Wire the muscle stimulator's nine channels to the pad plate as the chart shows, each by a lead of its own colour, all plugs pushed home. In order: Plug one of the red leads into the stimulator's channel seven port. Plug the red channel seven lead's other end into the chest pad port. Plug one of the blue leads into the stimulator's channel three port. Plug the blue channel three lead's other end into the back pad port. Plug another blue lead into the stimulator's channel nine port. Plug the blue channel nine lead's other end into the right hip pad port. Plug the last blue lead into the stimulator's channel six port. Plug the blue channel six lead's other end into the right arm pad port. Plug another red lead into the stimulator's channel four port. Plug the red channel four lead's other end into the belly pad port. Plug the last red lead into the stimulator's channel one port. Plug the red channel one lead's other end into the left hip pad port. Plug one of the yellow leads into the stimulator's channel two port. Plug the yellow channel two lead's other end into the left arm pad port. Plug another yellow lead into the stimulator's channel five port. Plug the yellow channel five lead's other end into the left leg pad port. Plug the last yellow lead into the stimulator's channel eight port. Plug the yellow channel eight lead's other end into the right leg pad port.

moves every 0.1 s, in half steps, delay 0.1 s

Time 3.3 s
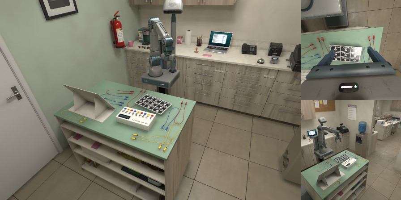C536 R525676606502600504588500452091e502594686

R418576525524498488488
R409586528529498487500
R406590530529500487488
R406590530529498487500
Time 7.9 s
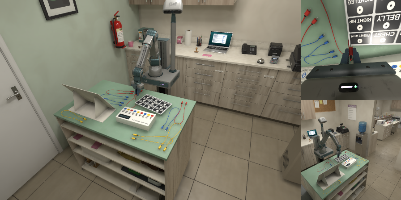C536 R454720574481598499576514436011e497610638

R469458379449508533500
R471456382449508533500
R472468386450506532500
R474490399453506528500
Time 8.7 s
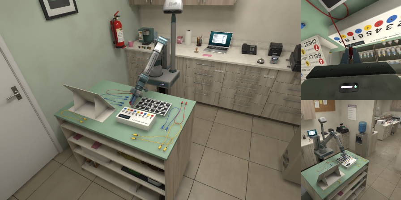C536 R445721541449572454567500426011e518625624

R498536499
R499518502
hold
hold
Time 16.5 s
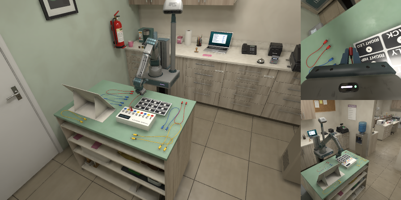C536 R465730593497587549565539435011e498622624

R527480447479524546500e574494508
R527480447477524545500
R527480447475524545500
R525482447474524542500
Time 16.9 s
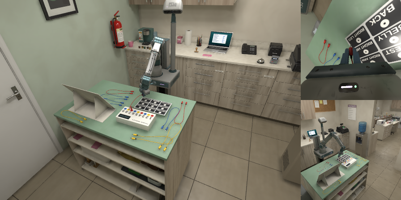C536 R470726582476589538539545420011e512622626

R525480447472524542500
R525480447470524539500
R527480447468524539500
R522484452466524538500
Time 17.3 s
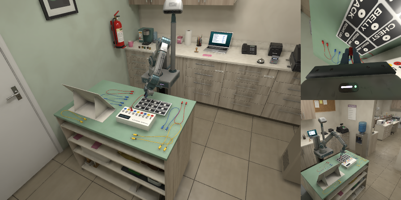C536 R475722572457586527513535407011e526624627

R520490458464522538500
R520508458464520538500
R519526462465520536500
R512542470469516529500
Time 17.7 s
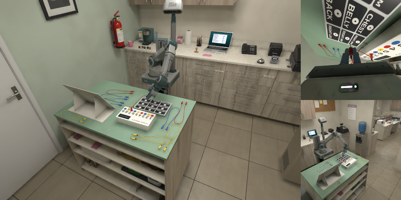C536 R479723563438577515491513401011e540633626

R507544481475512522500
R502548492484506512500
R501548496
R500534500
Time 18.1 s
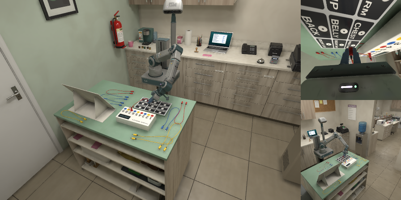C536 R480733560431572510485500401011e548642624

hold
hold
hold
R498500499
hold
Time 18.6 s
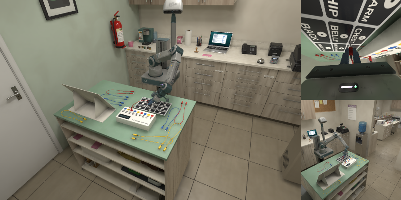C536 R480734561431572510486500401011e548643623

hold
hold
R498498499
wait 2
R500500500
hold
R503500490
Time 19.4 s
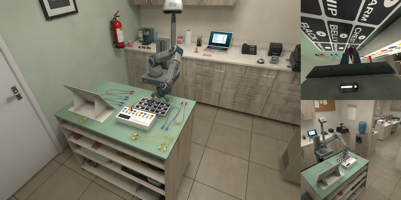C536 R480734560431572510486500401011e548643623

R508500471
R511500455
R512502449
R511500461499500502500
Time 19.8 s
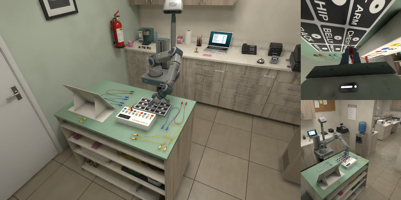C536 R482734553431572510485500401011e546647619

R505500481
hold
hold
hold
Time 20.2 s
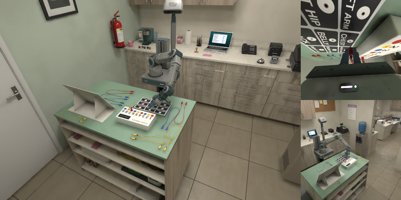C536 R482735550431571510485500401011e546649618

hold
R500498500
R502498501
hold
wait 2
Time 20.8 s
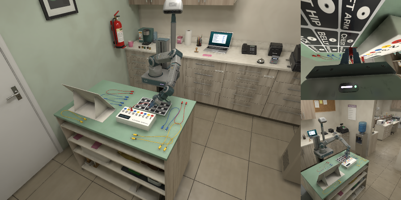C536 R483734550431571510485500401011e546649618

R500508500503500503500
R502516501505500505500
R502518499
R502514499
R500512500
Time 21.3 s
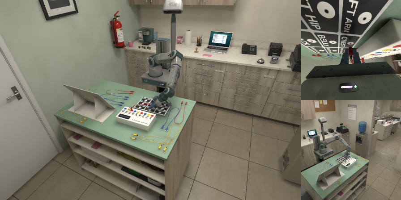C536 R483737550429569511485501401011e547652617

R499516502
R500520500
R500526500
R500524500
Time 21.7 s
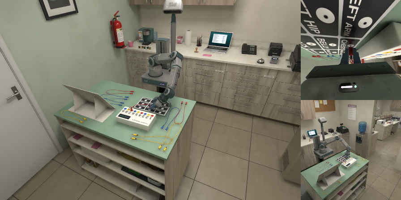C536 R483739550428569511485501401011e547654616

R500526500
R500516500
R500508500
R500502500
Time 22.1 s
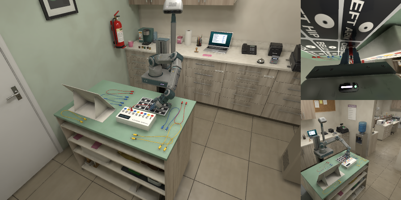C536 R483741550428568511485501401011e547655616

R500498500
R500496500
hold
hold
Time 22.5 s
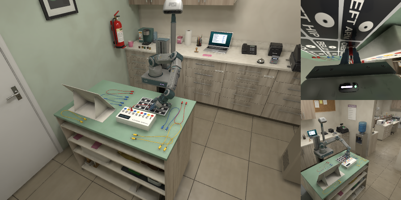C536 R483741550429569511485501401011e547654616

R500496500500500500510
hold
hold
hold
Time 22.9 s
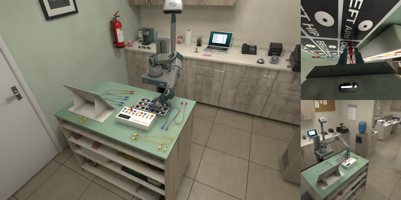C536 R483740550429570511485501401021e547654616

R511486499
R528460497
R543438495502494499500
R545432496509486496500
